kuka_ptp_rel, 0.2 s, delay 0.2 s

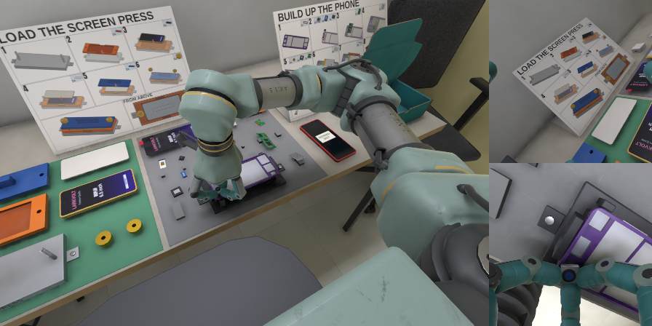R joints 81 35 -78 128 -136 125 -42, 379 -125 842, 0 0 -100, -1 -100 0, 8, tips 0 -17 132, 11 7 132, -5 3 131. L joints 22 83 -19 126 -75 11 -115, 503 277 1046, 75 -66 -6, -66 -75 -1, 142, tips 0 82 147, 71 -41 147, -71 -41 147. Torso joints 252. Base. Head -27 49. Camera 94 -34 1284, 58 -30 -76, -45 -89 0

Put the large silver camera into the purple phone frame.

R: PTP_REL {A1 0.01, A2 0.01, A3 -0.03, A4 -0.06, A5 0.01, A6 -0.04, A7 -0.04}
R: GRIP(0.0)
R: SET_index({index_x 1.0, index_y 1.0, index_z 1.0})
